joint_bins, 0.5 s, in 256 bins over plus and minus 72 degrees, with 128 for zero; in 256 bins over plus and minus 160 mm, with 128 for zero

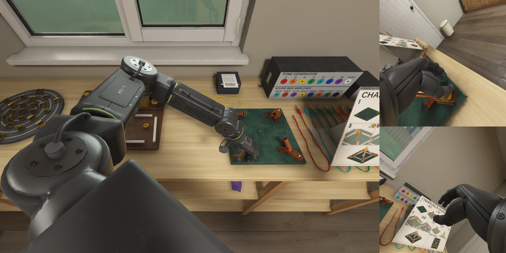R joints 86 92 -81 126 64 -19 30, 511 -290 371, 58 27 -76, 69 32 65, 28, tips 13 19 105, 20 59 105, 5 60 105, -8 34 55, -18 33 50. L joints 75 43 -108 103 71 -29 1, 471 80 46, 0 0 -100, -43 90 0, 26, tips 21 -24 103, 20 -63 105, 5 -63 105, -8 -33 55, -18 -33 50. Torso joints 741. Base. Head 40 52. Camera 110 46 624, 47 40 -79, 64 -77 0

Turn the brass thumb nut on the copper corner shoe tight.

128 128 128 128 128 128 127 89 128 128 128 128 128 128 128 128 128 128 128 128 128 128 128 129 124 129 119 140 128 116 124 123 133 128 128 128 128 128 128 128 128 128 128 128 128 128 128 128 128 128 128 128
